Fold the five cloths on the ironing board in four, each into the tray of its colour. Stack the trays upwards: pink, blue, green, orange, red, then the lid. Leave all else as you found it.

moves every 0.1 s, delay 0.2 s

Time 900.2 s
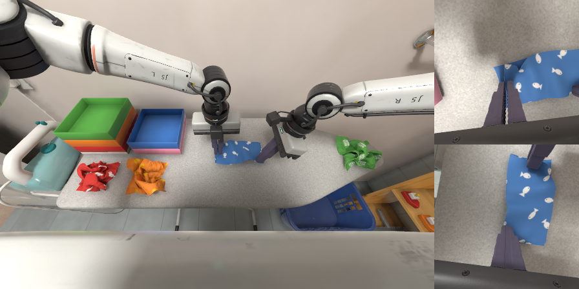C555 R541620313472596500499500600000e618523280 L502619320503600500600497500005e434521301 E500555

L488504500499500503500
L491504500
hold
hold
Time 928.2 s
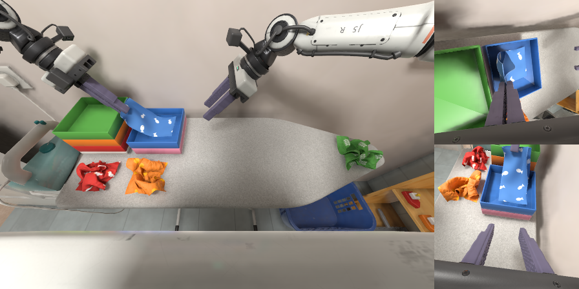C555 R494587340435576500500499600050e596521295 L430586338550587499587450499003e377543267 E500555

R503502500 L503501502500501506500
R506503500 L505502502500501510500
R508503500 L506502502500501512500
R508503499 L507502502501501513500
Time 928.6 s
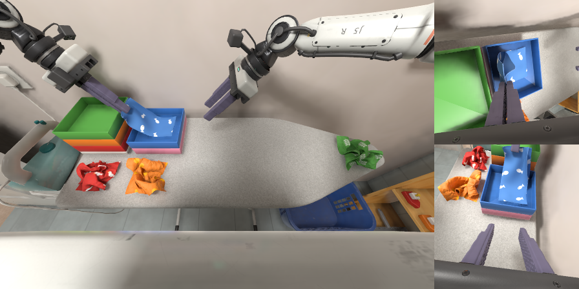C555 R496588340435576500500500600050e597521294 L431587338543590499590457498003e379542270 E500555

R509502500 L508502502501501514500
R510502500 L510503502501501515500
R510503500 L511502503501501515500
R510503500 L511503502500501515500
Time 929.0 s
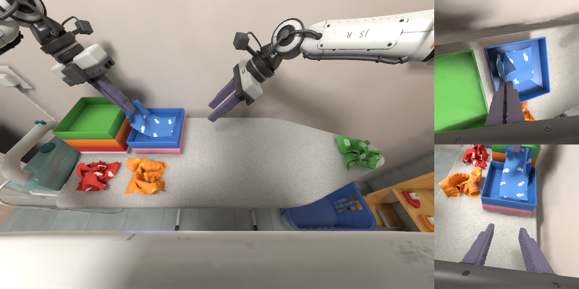C555 R499589340435576500500500600050e600522293 L435588339523597499597477496003e383539276 E500555

R510503500 L511503502500501515500
R510502500 L511504501501501514500
R510502500 L511504501501501513500
R509502500 L511505501501501511500
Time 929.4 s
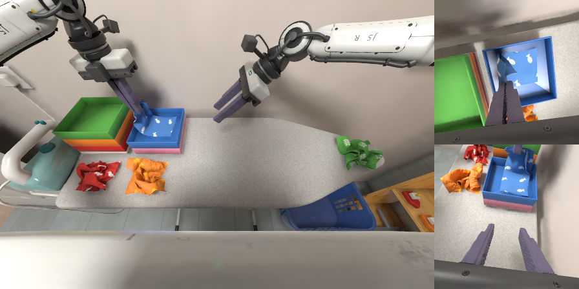C555 R504590340435576500500500600050e603523291 L440589340501600500600499495003e391536284 E500555

R509503500 L510506502501501510500
R507502500 L507505501501501508500
R504501500 L504502501500500505500
L501500500500500501500
